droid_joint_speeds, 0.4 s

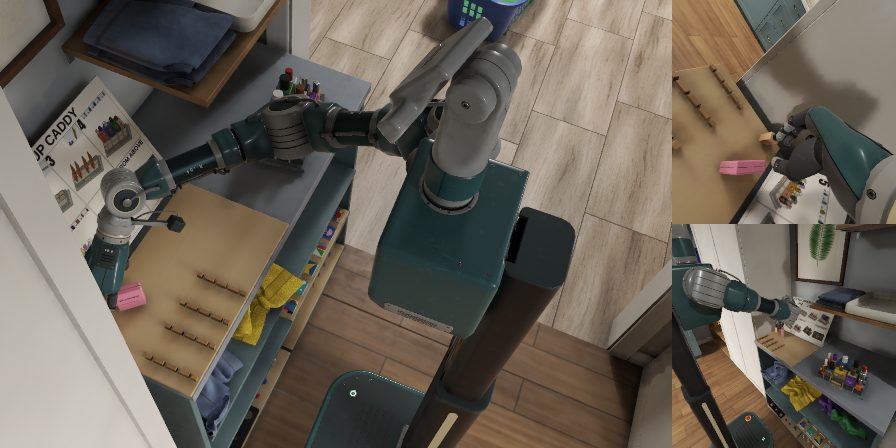R joints 61 9 -73 61 -92 56 110, 587 143 117, 22 7 -97, -25 97 1, 26, tips 15 26 124, 24 68 126, 7 67 125, -10 40 64, -21 38 57. Torso joints 867. Base. Camera 42 571 1321, 15 -52 -84, -93 -36 6

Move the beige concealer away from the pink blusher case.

[0.05, -0.14, -0.09, -0.08, -0.27, -0.14, 0.89, 0.73, 0.000, 0.000, 0.000, 0.000, 0.000, 0.000, 0.000, 0.000, 0.000, 0.000, 0.000, 0.002, 0.001, 0.002, 0.003, 0.000, 0.000, 0.000, 0.000]
